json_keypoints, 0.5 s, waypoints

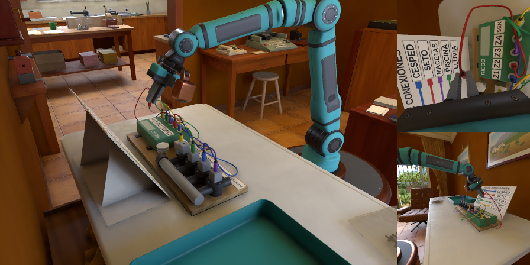R 887 42 208, 54 1 -84, -77 -41 -50, 13. Camera 980 999 558, -24 -86 -46, -96 27 -1
{"arm": {"points": [821.8, 41.3, 308.9, 899.3, 48.6, 216.1, 874.3, 35.3, 199.9]}}

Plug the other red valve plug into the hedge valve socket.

{"arm": {"points": [717.1, 145.8, 304.0, 793.9, 138.7, 211.5, 784.7, 121.2, 207.4]}}
